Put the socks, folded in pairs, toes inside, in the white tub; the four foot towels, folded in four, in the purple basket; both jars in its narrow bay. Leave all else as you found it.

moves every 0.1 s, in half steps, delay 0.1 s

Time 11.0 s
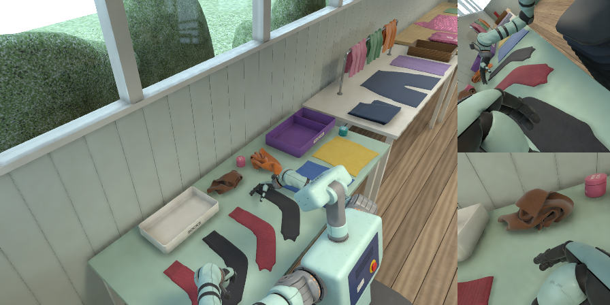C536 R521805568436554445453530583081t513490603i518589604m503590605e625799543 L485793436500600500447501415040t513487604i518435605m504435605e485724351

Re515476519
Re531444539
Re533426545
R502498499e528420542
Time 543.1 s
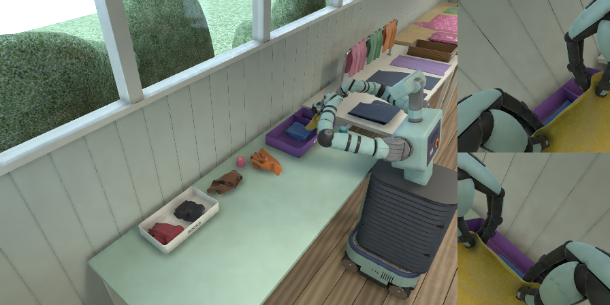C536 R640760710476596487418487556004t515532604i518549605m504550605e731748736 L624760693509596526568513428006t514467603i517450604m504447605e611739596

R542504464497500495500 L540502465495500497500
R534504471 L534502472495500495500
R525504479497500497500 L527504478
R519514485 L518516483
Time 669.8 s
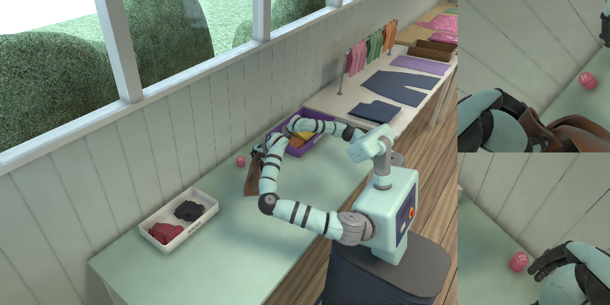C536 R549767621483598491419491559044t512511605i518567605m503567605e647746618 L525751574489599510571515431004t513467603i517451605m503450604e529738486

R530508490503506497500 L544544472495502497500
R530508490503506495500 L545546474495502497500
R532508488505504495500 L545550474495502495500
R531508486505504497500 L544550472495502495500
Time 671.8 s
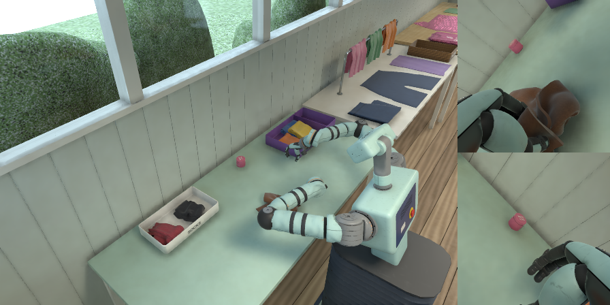C536 R573778611495600505430493571041t512512605i518566605m503566605e660744622 L571801548500600500567501425004t513467603i517451604m503450604e528756485

R501500498
hold
hold
hold
R498500494500494500500 L501502498i500509497
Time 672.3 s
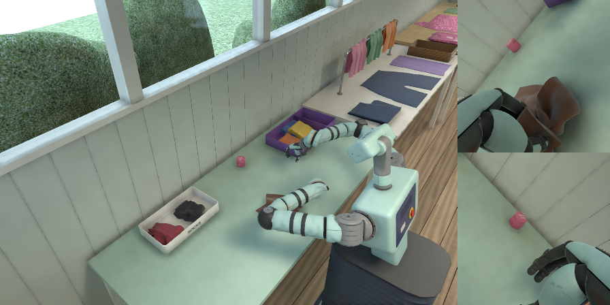C536 R573778611495600505430493571041t512512605i518566605m503566605e660744622 L572802548500600500567500425004t513467603i517451604m503450604e528757485

R493500489501486502500 L503504497t501491497i500506498m501502500
R490500486501484502500 L505504497t500504500i500497500m500495501
R490500484500484500500 L505502495t499507501i500496501m500496501
R489502480500484500500 L506498492t499513501i500490501m500490501
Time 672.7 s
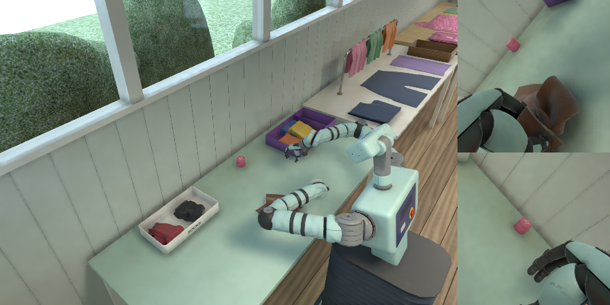C536 R572778609494600505424493565041t512512605i518566605m503566605e660745622 L573802547500600500567500425006t513469603i518450605m503450604e528757485

R486502477500482500500 L506494492t500508501i500495501m500496501
R486504477500482500500 L504492493t500509500i500493500m500493500
R485508475500482500500 L502488491t500502500i500499500m500499500
R485508475500482500500 L496472491t500506500i500494500m500494500e496484493
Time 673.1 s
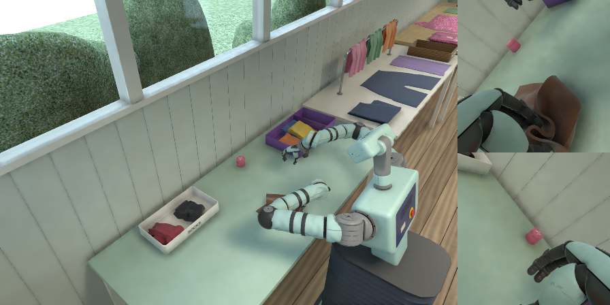C536 R568779605494600504416493554041t512512605i518566605m503566605e658747621 L574801546500600500567500425025t513479604i518442606m503442605e528756485

R483506474500482500500 L489456490501500502500t500501500i500498500m500499500
R483506475500482500500 L481444491503500503500t500507500i500493500m500494500
R485508475501482502500 L475436490505500505500t500502500i500499500m500499500
R485508473501482502500 L470444489t500506500i500495500m500495500
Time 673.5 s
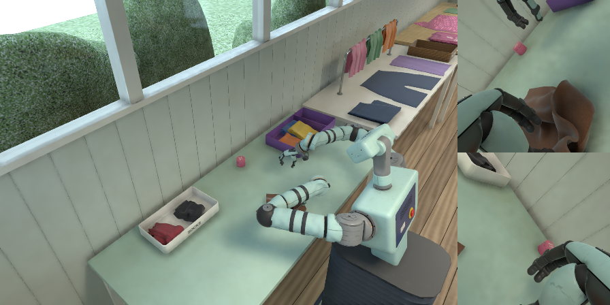C536 R564780599494600503409493542041t512512605i518566605m503566605e655749620 L571792544499600501567502425033t512483604i518437606m503438605e527749482

R485506475500482500500 L466460488503500503500t500502500i500499500m500498500
R483506474498484501500 L459480492t500503500i500497500m500497500
R485506473498484501500 L453496496t500501500i500499500m500499500
R485506473500484500500 L444500500
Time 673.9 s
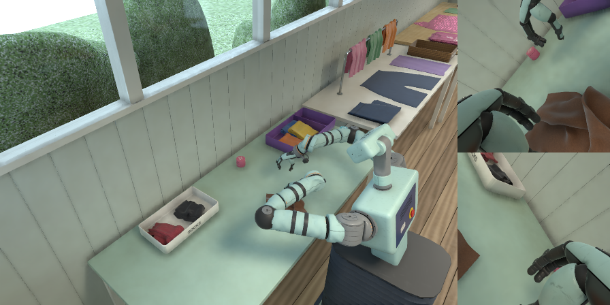C536 R560782594493600502405493529041t512512605i518566605m503566605e651752619 L563783543496600504566505425041t512488604i518434606m503434605e524744473

R487506472500486500500 L436502502t500499500e497528455
R486506471499486498500 L427504507m500501500
R487506472499486498500 L420504511t500498500i500501500
R487506472500486500500 L414506512t501500500
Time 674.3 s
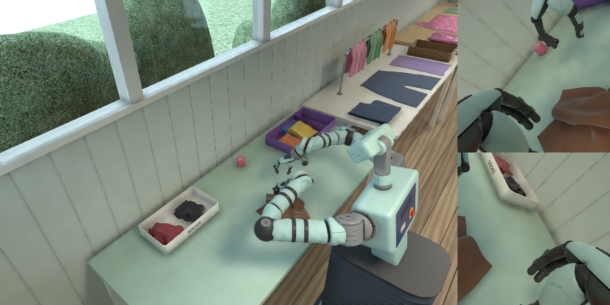C536 R557783588494600501402494518041t512512605i518566605m503566605e647753617 L548783543497600504566505425042t512488604i518433606m503433605e523749463

R487504474500488500500 L414506512
R494502483500492500500 L446504508
hold
hold
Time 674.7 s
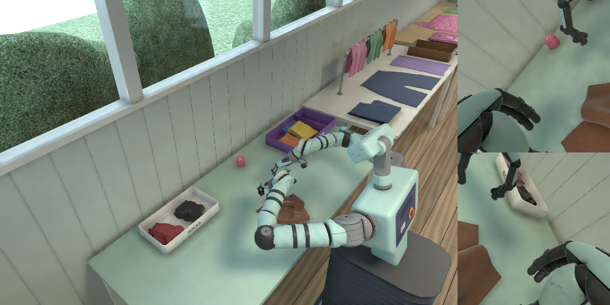C536 R554784583495600501401495509041t512512605i518566605m503566605e644754616 L531784546497600504566505425041t513487604i518434606m503434605e523752457

hold
L501500498
hold
R497510495500498500500t500503500i500498500m500499500 L502508501
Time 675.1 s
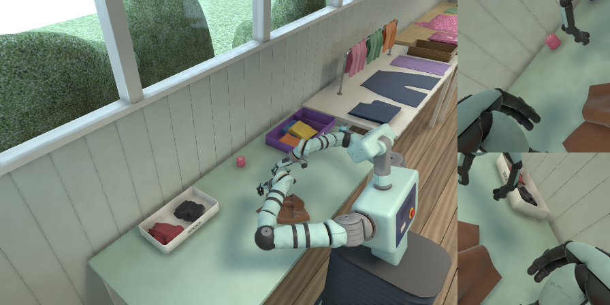C536 R554784583494600501401494509041t512512605i518566605m503566605e644754616 L532784546496600504566505425041t513488604i518434606m503434605e523752457

R487526489500494500500t501508499i500495500m500497500 L502526506
R480538487500492500500t500503500i500498500m500499500 L500540508
R478542487500492500500t500499500m500499500 L500542506
R478542485500490500500t500497500 L500542506
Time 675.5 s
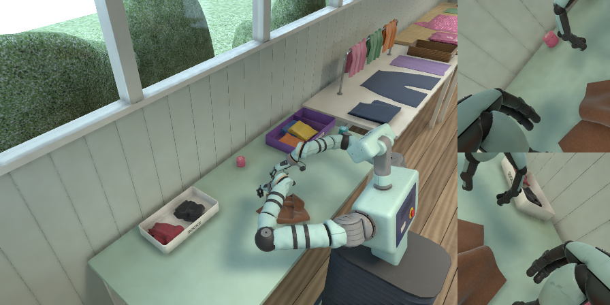C536 R552788581495600500400495506035t513517604i518563605m504565605e641758614 L531788547496600504566505425041t513488604i518434606m503434605e524756458

R479542485500490500500 L500542506
R480540487501492502500t500499500m500499500 L500540508t500499500
R480542487501492502500t500501500 L500542506
R484538488501494502500t500501500 L501538504500500500500
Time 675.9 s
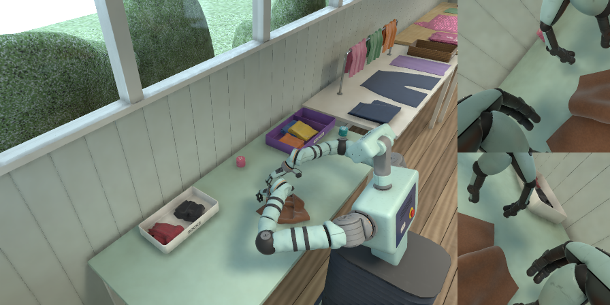C536 R546799578495600500400495498037t513514604i518564605m504564605e638764611 L531799549496600504567505426041t513487604i518434606m503434605e524762459

R492528494 L501528502
R499524498 L502522499
R501522498 L502522499
R499522498500500500500 L502522501
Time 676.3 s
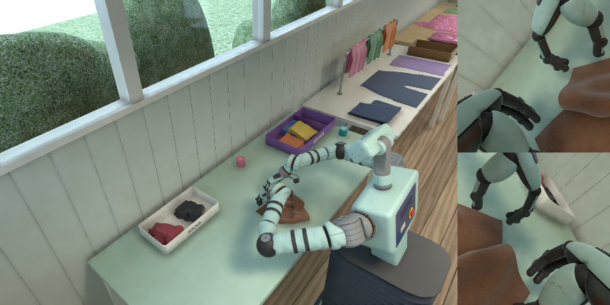C536 R544806576495600500400495495036t513515604i518564605m504564605e636768609 L531806550497600504567505426040t513487604i518434606m503434605e525766459

R499522498 L502522499
R500522500 L499524498
R500522500 L502524499
R499518498 L502516499
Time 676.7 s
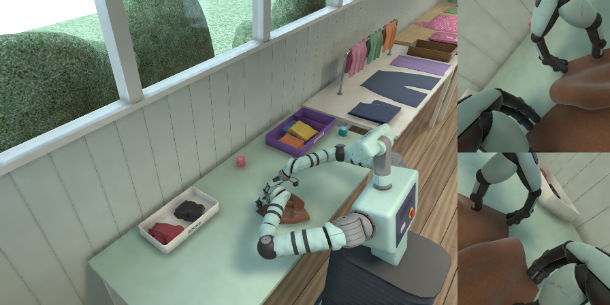C536 R543811576495600500400495495036t513515604i518564605m504564605e636771608 L530811550497600504567505426040t513487604i518434606m503434605e526769459

L502508499
hold
hold
Rt501502500i500499500m500499500 Lt500497500i500503500m500501500
